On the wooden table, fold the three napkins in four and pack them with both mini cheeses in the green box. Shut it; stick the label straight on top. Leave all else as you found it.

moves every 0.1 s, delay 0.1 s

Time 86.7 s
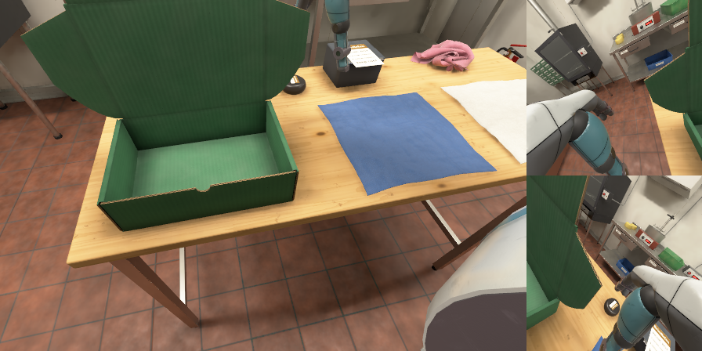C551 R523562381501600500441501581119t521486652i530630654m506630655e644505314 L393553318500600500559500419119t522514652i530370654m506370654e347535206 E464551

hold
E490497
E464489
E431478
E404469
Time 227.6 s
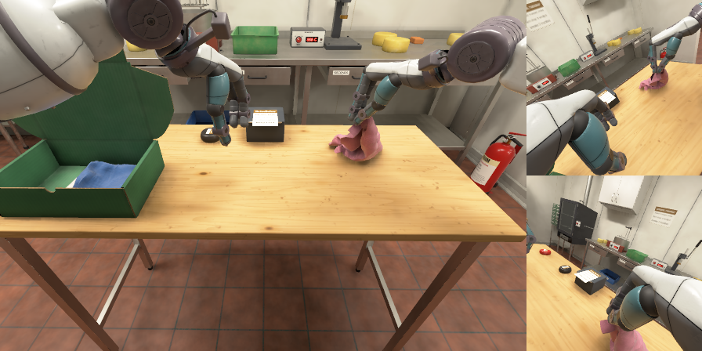C537 R553569394470594516468474591000t521551654i530561654m503560654e650538274 L480562367513599496470500404056t522480653i530404655m506404654e363536298 E500537

R499521475499500496500 L500501500
R499520476499500495500e507500488 L500501500501500503500
R499520476499499494500 L500502500501500503500
R499519476499499495500 L501502500501500503500
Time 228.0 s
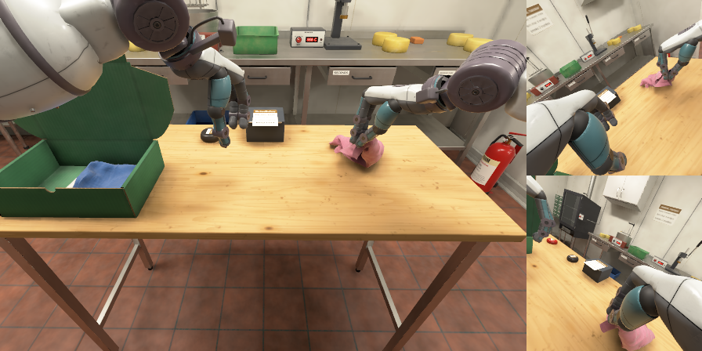C537 R552578383476596516467476591000t521551654i530561654m503560654e654540268 L480562367508600498471500404056t522480653i530404655m506404654e364535298 E500537

R499518477499500495500 L501502500
R499517478499500495500 L501502500500500502500
R499516480499500495500 L500503500500500502500
R499515481499499496500 L500502500501500502500
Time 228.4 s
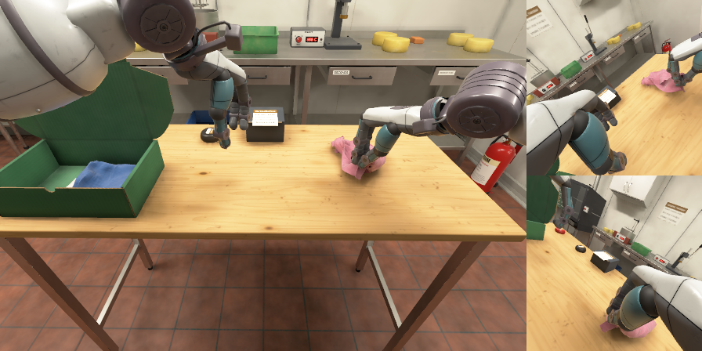C537 R553587371484598515464480591000t521551654i530561654m503560654e657541262 L480563367505600499470500404056t522480653i530404655m506404654e365535300 E500537

R499513482499499496500 L500501500
R499512484499500497500 L500501500500500501500
R499511486500500497500 L500501500500500502500
R500511487500500497500e502498495 L500501500
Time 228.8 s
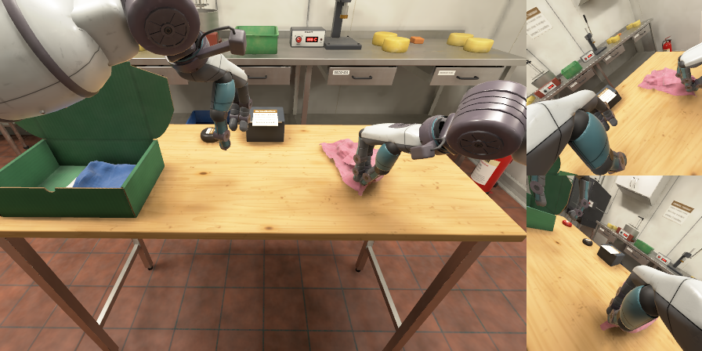C537 R552592365489598514463482591000t521551654i530561654m503560654e658542260 L480564367503600499470500404056t522480653i530404655m506404654e366535300 E500537

R500509488499500498500 L501501500501500501500
R499506490499500498500
R499507491499500498500 L500502499500500501500
R500505493
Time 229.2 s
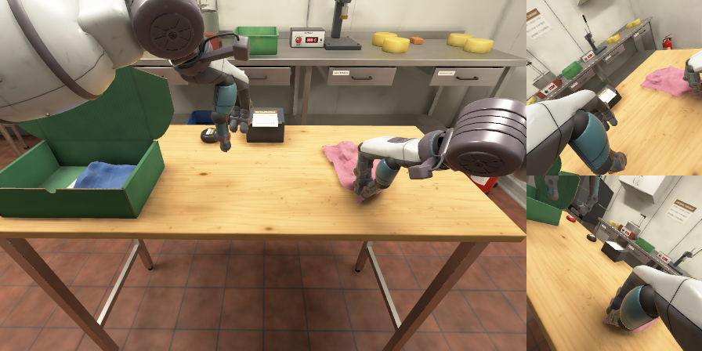C537 R552597359493599514462484591000t521551654i530561654m503560654e659543259 L480565368501600500471500404056t522480653i530404655m506404654e366535300 E500537

R500504494500500499500
R500502497 L500500500
R500501499
hold
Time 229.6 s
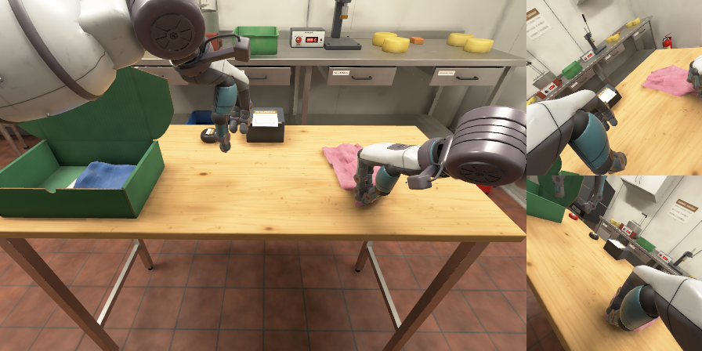C537 R552598357494599514462485591000t521551654i530561654m503560654e659543258 L480565367500600500470500404056t522480653i530404655m506404654e366535300 E500537

hold
Rt504533485i499478490
Rt503520491i499492496m502498497
Rt501496498i500511500m502516500
Rt501481500i501520500m501527501
Rt501476502i501522501m501522501
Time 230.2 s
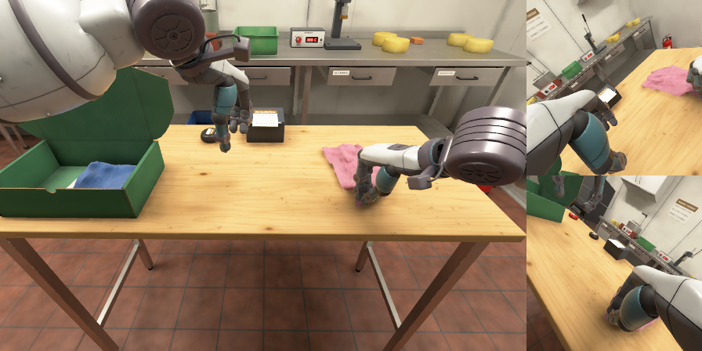C537 R552598357494599514462485591000t521551652i529565655m504564653e659543258 L480565367500600500470500404056t522480653i530404655m506404654e366535300 E500537

Rt500478501i500520500m501517500
Rt500489500m501507500
Ri500505499
Rt500499500
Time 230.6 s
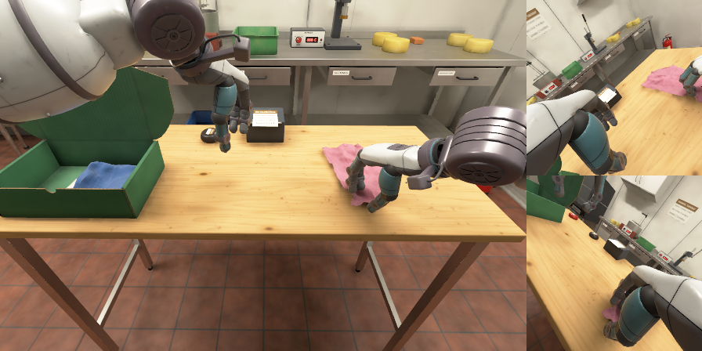C537 R552598357494599514462485591041t521527653i530589655m506589654e659543258 L480565367500600500470500404056t522480653i530404655m506404654e366535300 E500537

hold
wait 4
R500499500
R500495500
R500489500
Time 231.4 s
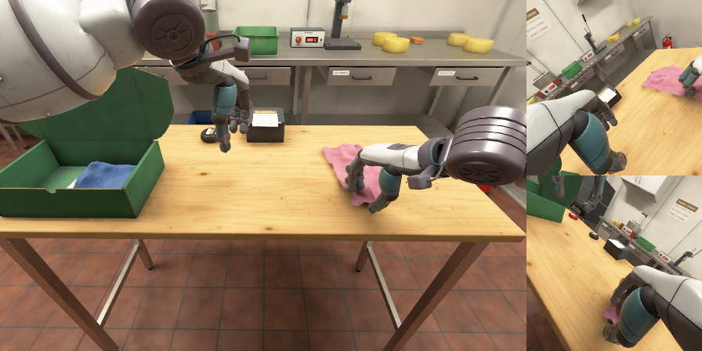C537 R552597357494599514462485591044t521526653i530590654m506590655e659543258 L480565367500600500470500404056t522480653i530404655m506404654e366535300 E500537

R501482500
R502477500
R503474500
R505474500499500499500
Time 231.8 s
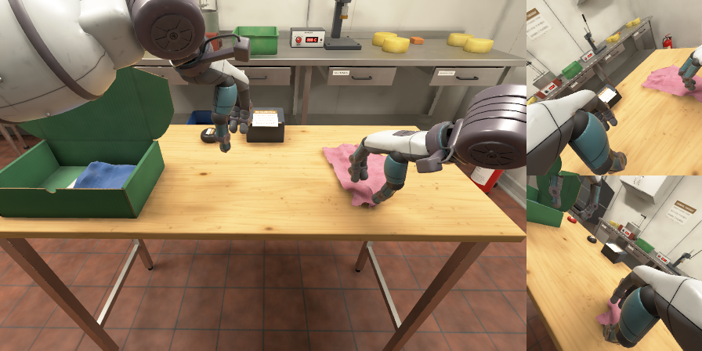C537 R553590357494599514462485591044t521526653i530590654m506590655e659541257 L480565367500600500470500404056t522480653i530404655m506404654e366535300 E500537

R508476501498502499500
R511479502497504499500e500491500
R515480503497504499500e501489497
R519481505497504499500
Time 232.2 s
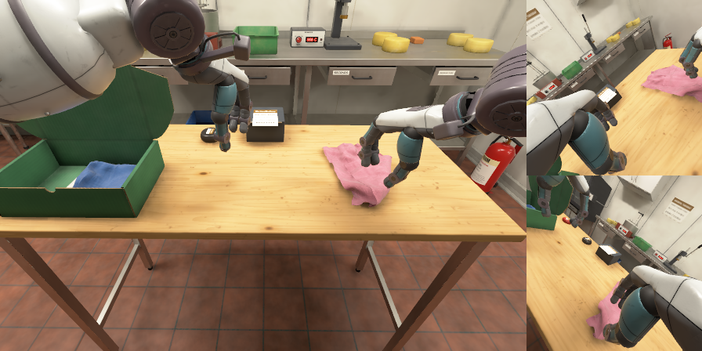C537 R558578358496599511466489593044t521526653i530590654m506590655e659537256 L480565367500600500471500404056t522480653i530404655m506404654e366534300 E500537

R524481507497505499500
R528485507496505499500
R532486509497504499500
R535488509497504499500
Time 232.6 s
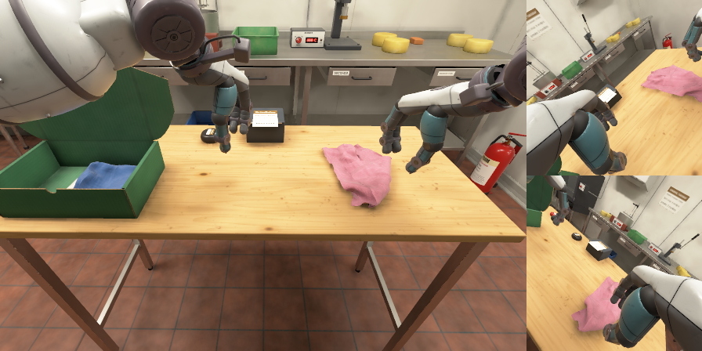C537 R570572361497600506472493596044t521526653i530590654m506590655e661536254 L480565367500600500470500404056t522480653i530404655m506404654e366535300 E500537

R539490510497504499500
R540491511497504499500
R538494510497504499500
R533497509498503498500e503498494
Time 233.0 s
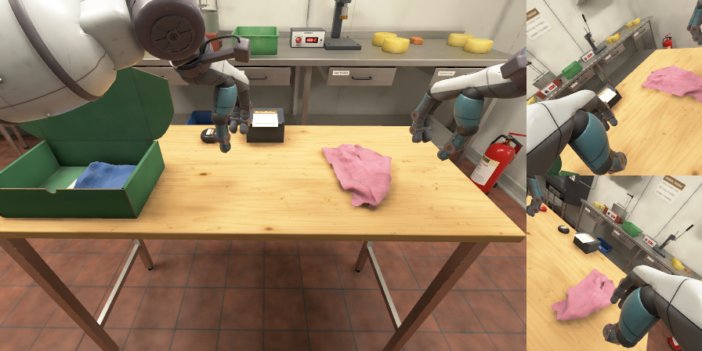C537 R586568365499600502478498597044t521526653i530590654m506590655e662536250 L480565367500600500470500404056t522480653i530404655m506404654e366535300 E500537

R526499507499503499500e502497496
R519499505499502499500
R510499502
hold
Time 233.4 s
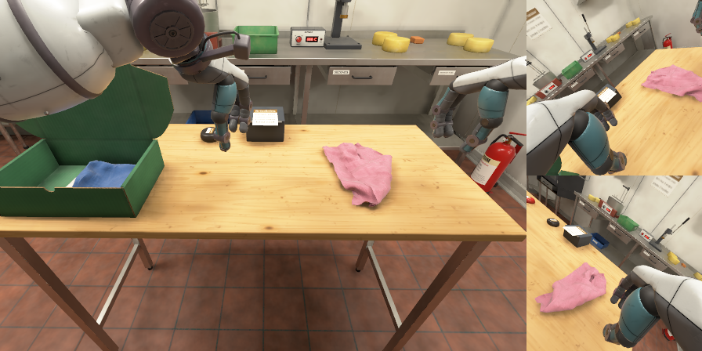C537 R595567367500600500480500598044t521526653i530590654m506590655e662534248 L480564367500600500471500404056t522480653i530404655m506404654e366534300 E500537

hold
hold
L503501502t500497500i500504500m500503500
L507501503t500495500i500505500m500505500e505497504
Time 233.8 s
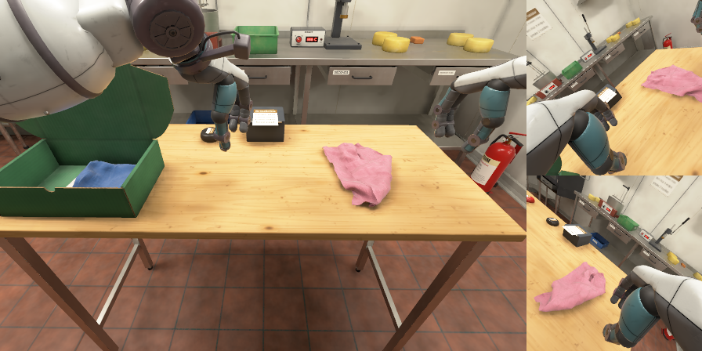C537 R595567367500600500480500598044t521526653i530590654m506590655e662534248 L480564367500600500471500404056t522480653i530404655m506404654e366534300 E500537

L510502505500499501500i500505500e509495507
L512502506t500496500i500503500m500504500
L514503507500499500500t500493499i500505499m500502500
L515503508t500501500i500501500m500501500
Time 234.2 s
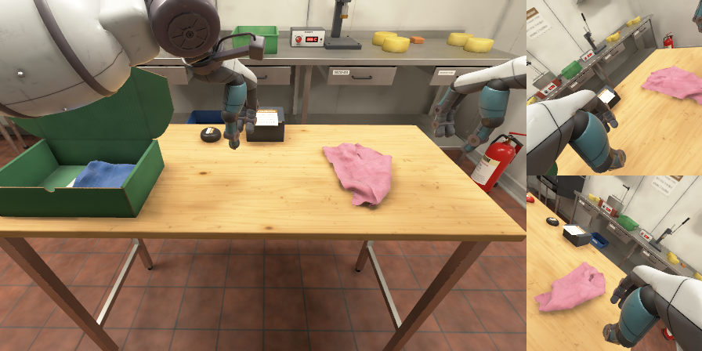C537 R595567367500600500480500598044t521526653i530590654m506590655e662534248 L485565370500600500472500404043t522474653i530410655m506410654e371533304 E500537

L517504510500498500500t500499500i500502500
L520505511t500501500i500498500
L523506512501498500500i500499500
L525506513501498500500e523498514
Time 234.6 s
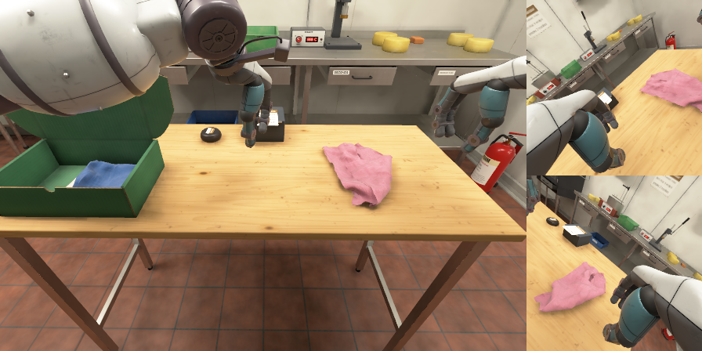C537 R595567367500600500480500598044t521526653i530590654m506590655e662534248 L492567374500600499474499404043t522474653i530411654m506410654e377534308 E500537

L526508515501498500500
L527509516500498500500
L528510517500498500500
L529510517501497500500
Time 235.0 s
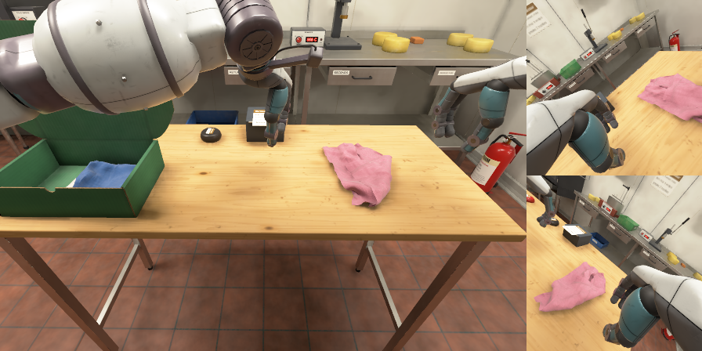C537 R595567367500600500480500598044t521526653i530590654m506590655e662534248 L503571381500600499477499403043t522473653i530410654m506410654e388534315 E500537

L529512517501497499500e530501513
R500500500 L529512517501497499500
L528512518501498500500
L528513518501498500500
